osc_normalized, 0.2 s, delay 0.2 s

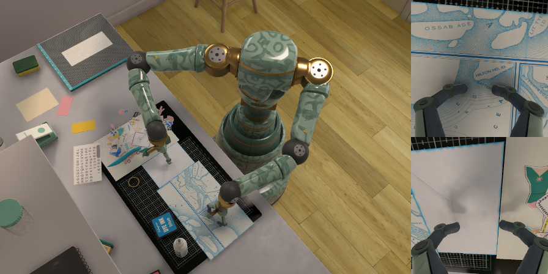R 338 -314 20, 4 6 -100, -65 -76 -7, 44, tips 0 -28 85, 0 27 85. L 533 -88 8, 26 -23 -94, -64 -77 1, 26, tips 0 19 85, 0 -18 84. Camera 963 -39 1364, -48 -9 -87, -19 98 0

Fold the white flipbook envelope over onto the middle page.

[0.003, 0.002, -0.038, 0.003, -0.001, 0.014, -0.06, 0.000, 0.000, 0.000, 0.000, 0.000, 0.000, 0.014, 0.021, -0.004, 0.000, 0.000, 0.000, 0.36, 0.000, 0.000, 0.000, 0.000, 0.000, 0.000]
